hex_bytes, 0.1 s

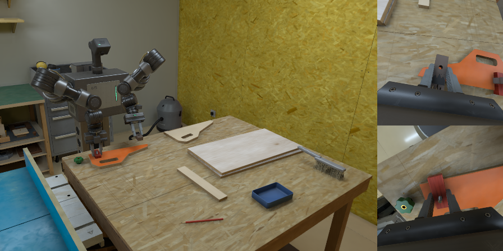R -464 775 1472, 0 100 0, 89 0 46, 30. L -262 711 1597, 29 77 -57, -89 0 -46, 30. Base. Camera 808, 1 38 93, 100 -4 0

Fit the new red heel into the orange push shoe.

800800800800800800832800800800800800800FFF800800800
